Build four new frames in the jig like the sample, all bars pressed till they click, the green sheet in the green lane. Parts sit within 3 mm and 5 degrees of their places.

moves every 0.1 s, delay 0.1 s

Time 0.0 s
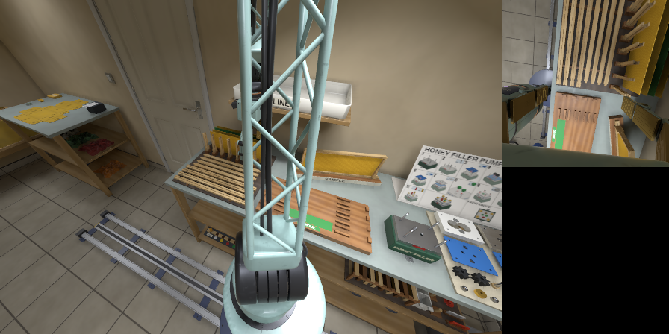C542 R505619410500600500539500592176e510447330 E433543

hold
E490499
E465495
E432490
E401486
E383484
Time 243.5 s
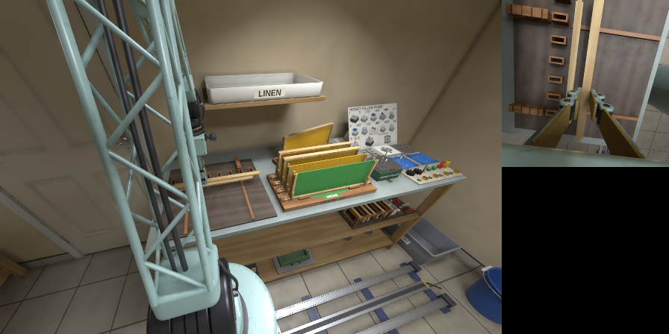C537 R448628399500600501526501403020e465451327 E394537

R531454494
R534456497
R538459499
R543466501
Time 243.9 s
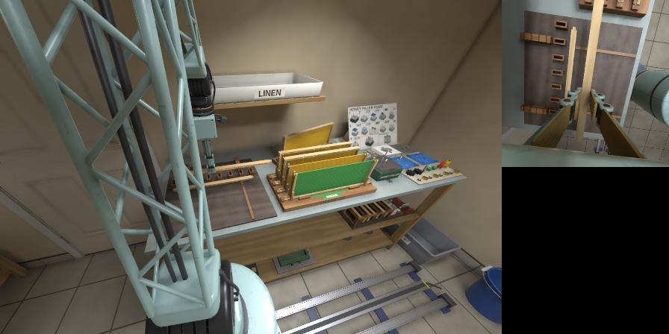C537 R459611397499600501525501403020e473446309 E394537

R549473502
R553483504
R556491505
R557498506
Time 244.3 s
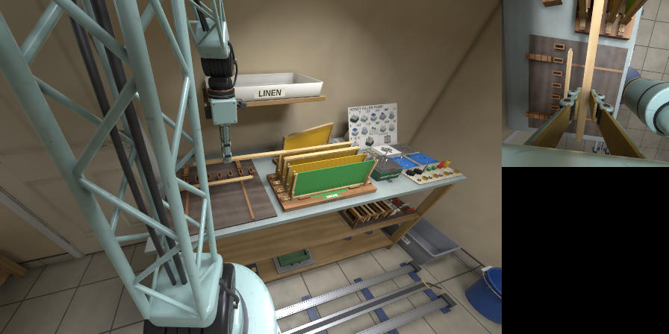C537 R480597398498600501526501403020e478444301 E394537

R557501506
R557502506
R557503505
R557503506
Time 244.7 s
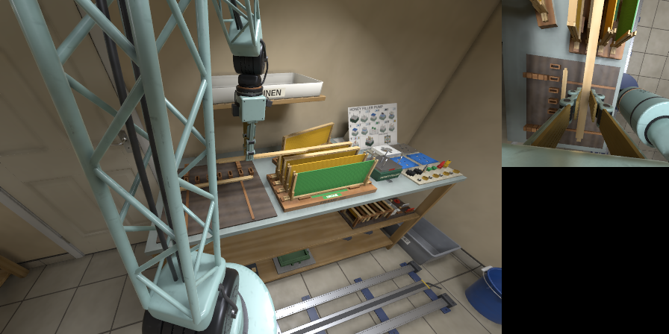C537 R500596400498600500526501403020e484445305 E394537

R557503506
R557503506
R557503506
R557503506
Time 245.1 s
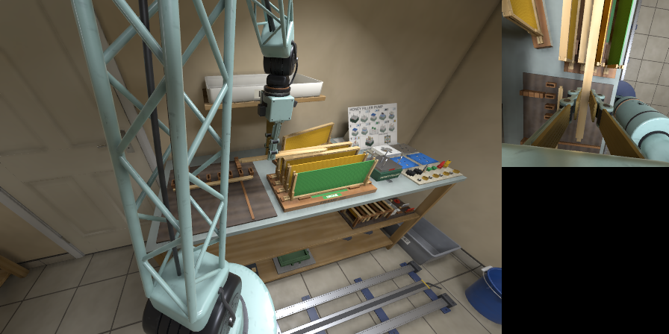C537 R526597403498600500526501403020e491447311 E394537

R557504506
R557505506
R557505506
R555504506
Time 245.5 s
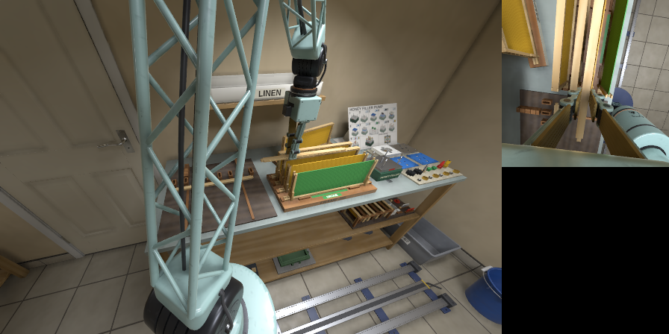C537 R550598405499600500526501403020e501450319 E394537

R551504505
R543505505
R535506504
R525506503
